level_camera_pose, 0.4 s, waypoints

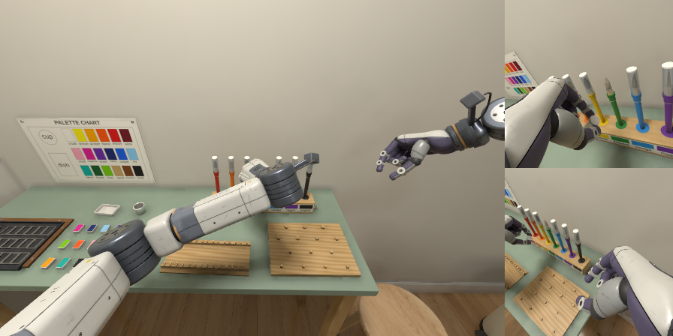R 340 296 442, -57 79 -25, -29 8 95, 13, tips 15 27 125, 15 67 126, 6 43 74, -10 40 66, -21 39 59. L 26 384 504, 8 88 46, 56 34 -76, 6, tips 15 -31 125, 16 -59 126, 7 -44 67, -10 -41 60, -21 -40 55. Base. Camera 558, 0 55 84, 100 0 0
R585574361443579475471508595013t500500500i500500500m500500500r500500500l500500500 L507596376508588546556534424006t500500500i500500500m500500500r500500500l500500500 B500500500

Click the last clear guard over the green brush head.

L507583383519573566583524449000t501494498i501505499r500501500
